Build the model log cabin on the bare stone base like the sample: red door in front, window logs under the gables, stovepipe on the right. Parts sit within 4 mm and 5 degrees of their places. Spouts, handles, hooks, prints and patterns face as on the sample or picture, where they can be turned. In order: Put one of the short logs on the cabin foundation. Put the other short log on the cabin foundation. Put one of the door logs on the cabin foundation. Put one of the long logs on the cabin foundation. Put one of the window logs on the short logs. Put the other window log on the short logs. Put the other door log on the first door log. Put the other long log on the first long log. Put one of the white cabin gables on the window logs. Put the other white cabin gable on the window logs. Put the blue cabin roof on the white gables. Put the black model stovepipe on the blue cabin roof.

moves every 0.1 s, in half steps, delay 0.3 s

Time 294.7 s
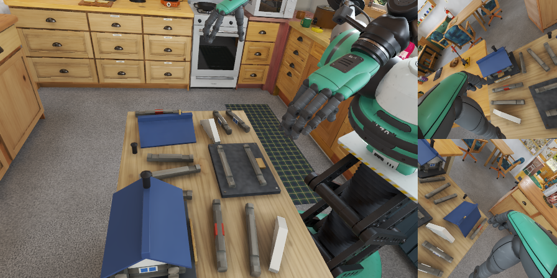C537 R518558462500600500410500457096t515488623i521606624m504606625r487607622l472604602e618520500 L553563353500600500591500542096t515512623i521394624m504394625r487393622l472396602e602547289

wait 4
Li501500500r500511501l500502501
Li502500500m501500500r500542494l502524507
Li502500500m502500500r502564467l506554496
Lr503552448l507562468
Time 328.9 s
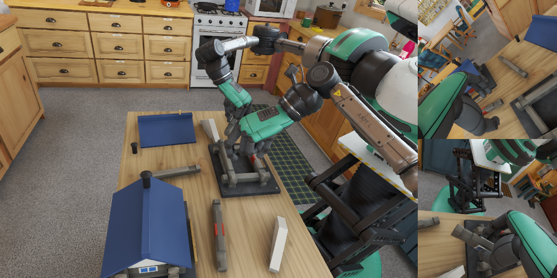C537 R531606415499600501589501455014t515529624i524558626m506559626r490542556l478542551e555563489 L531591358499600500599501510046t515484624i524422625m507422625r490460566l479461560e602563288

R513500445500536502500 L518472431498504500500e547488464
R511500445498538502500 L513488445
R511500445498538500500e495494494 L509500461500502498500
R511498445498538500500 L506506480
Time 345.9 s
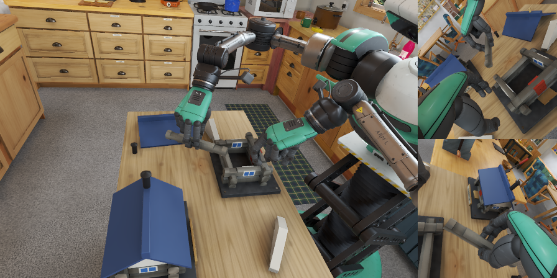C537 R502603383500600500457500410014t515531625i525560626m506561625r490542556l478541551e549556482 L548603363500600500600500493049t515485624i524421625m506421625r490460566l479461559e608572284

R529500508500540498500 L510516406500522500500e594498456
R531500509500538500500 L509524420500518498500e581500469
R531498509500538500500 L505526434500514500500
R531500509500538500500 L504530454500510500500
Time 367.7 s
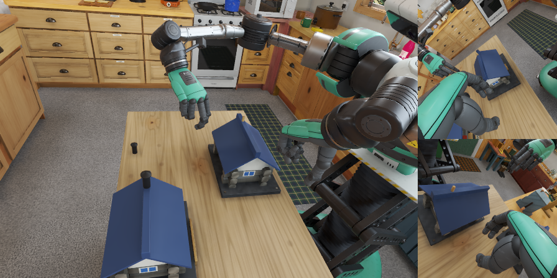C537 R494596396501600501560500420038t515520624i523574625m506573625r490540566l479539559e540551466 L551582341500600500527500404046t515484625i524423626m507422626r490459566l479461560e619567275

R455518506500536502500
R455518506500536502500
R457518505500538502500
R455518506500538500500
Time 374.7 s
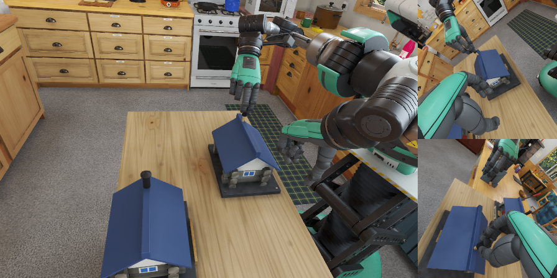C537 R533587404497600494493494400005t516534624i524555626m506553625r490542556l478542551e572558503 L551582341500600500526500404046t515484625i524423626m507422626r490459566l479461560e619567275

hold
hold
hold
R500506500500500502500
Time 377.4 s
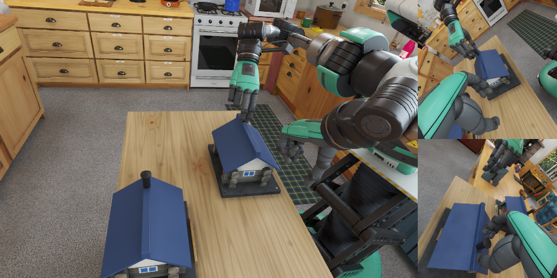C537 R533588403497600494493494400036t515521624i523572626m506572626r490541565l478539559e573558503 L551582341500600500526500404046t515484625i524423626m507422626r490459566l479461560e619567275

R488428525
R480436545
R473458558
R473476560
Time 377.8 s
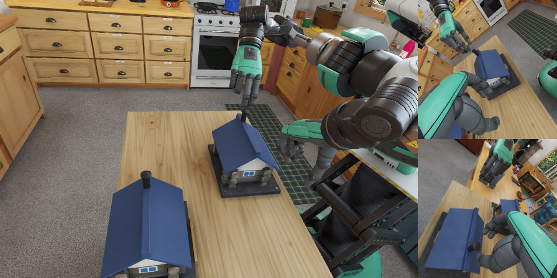C537 R532577406496600494493494400036t515521624i523572626m506573626r490540566l479539559e572556502 L551582341500600500526500404046t515484625i524423626m507422626r490459566l479461560e619567275

R478486550e513512507
R485492535e508510503
R493496515e500508500 Le502496498
hold
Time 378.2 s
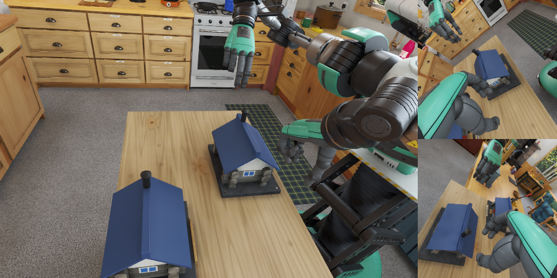C537 R526570417497600494493493400036t515521624i523572626m506573626r490540566l479539559e575558504 L551582341500600500527500404046t515484625i524423626m507422626r490459566l479461560e619567275

hold
hold
hold
hold
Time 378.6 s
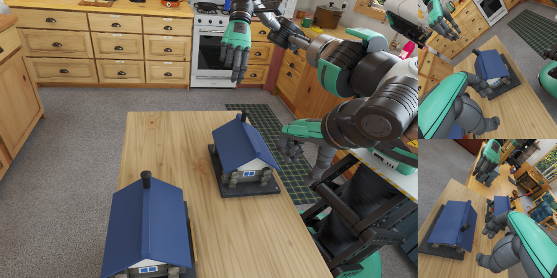C537 R526570419497600494493494400036t515521624i523572626m506573626r490540566l479539559e575559504 L551582341500600500526500404046t515484625i524423626m507422626r490459566l479461560e619567275

hold
hold
hold
hold
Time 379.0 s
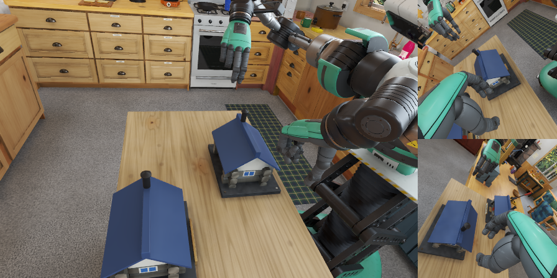C537 R525570419497600494493494400036t515521624i523572626m506573626r490540566l479539559e575559504 L551582341500600500526500404046t515484625i524423626m507422626r490459566l479461560e619567275

hold
hold
hold
hold
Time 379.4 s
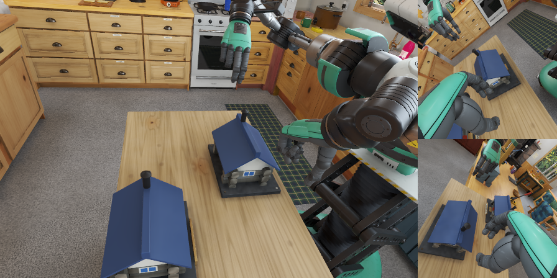C537 R525570419497600494493494400036t515521624i523572626m506573626r490540566l479539559e575559504 L551582341500600500526500404046t515484625i524423626m507422626r490459566l479461560e619567275

hold
hold
hold
hold
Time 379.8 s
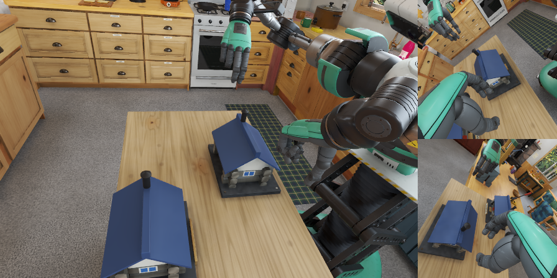C537 R525570419497600494493494400036t515521624i523572626m506573626r490540566l479539559e575559504 L551582341500600500526500404046t515484625i524423626m507422626r490459566l479461560e619567275

done
